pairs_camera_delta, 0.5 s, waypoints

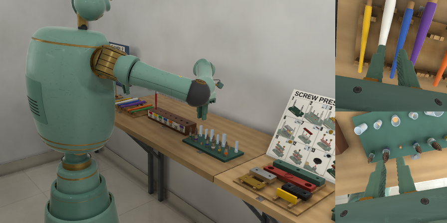R 149 21 1497, -1 94 34, 62 27 -73, 18. L -240 -115 2002, 13 89 43, 62 27 -74, 20. Base. Camera 647, 1 -94 -33

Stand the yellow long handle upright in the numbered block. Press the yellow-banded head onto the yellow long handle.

R: position x=+67 y=+68 z=-92 rotation rx=-0.2 ry=+0.1 rz=-0.1 | L: position x=-28 y=+10 z=+49 rotation rx=-19.9 ry=-8.2 rz=+23.5 grip=+1
